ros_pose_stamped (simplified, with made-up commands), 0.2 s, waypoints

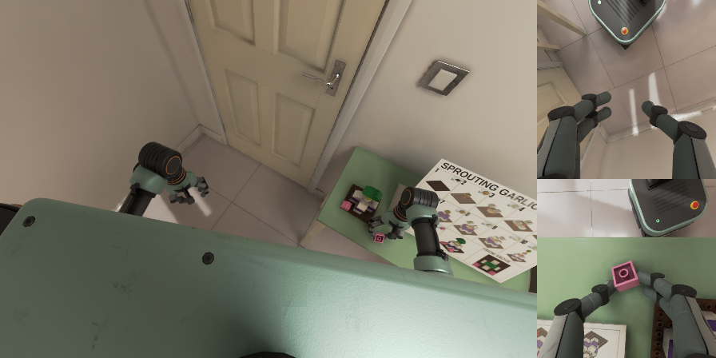R 349 -376 762, -22 1 -97, 31 95 -6, 30, tips 0 -21 145, 12 21 147, -12 30 146. L 317 309 908, 0 0 -100, -67 74 0, 42, tips 0 30 146, 12 -29 147, -12 -28 146. Base. Camera 113 11 1571, 43 8 -90, 19 -98 0
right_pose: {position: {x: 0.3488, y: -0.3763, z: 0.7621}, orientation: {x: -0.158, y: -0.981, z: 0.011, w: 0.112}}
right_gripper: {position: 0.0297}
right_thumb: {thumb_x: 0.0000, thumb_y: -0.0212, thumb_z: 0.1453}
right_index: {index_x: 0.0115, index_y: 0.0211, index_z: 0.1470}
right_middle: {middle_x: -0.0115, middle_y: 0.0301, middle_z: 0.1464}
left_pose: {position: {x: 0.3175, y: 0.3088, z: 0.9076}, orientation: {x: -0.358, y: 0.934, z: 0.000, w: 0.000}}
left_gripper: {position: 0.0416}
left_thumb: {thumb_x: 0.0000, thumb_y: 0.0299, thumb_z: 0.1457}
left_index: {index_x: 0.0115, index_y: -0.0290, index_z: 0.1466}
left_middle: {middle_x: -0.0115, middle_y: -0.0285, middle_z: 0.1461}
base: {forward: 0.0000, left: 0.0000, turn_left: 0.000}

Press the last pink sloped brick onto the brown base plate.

right_pose: {position: {x: 0.3487, y: -0.3764, z: 0.7642}, orientation: {x: -0.158, y: -0.981, z: 0.011, w: 0.112}}
right_gripper: {position: 0.0150}
right_thumb: {thumb_x: 0.0000, thumb_y: -0.0135, thumb_z: 0.1430}
right_index: {index_x: 0.0115, index_y: 0.0077, index_z: 0.1424}
right_middle: {middle_x: -0.0115, middle_y: 0.0298, middle_z: 0.1471}
left_pose: {position: {x: 0.3172, y: 0.3081, z: 0.9079}, orientation: {x: -0.358, y: 0.934, z: 0.001, w: 0.002}}
left_thumb: {thumb_x: 0.0000, thumb_y: 0.0293, thumb_z: 0.1458}
left_index: {index_x: 0.0115, index_y: -0.0294, index_z: 0.1466}
left_middle: {middle_x: -0.0115, middle_y: -0.0277, middle_z: 0.1460}
base: {forward: 0.0001, left: 0.0008, turn_left: 0.000}
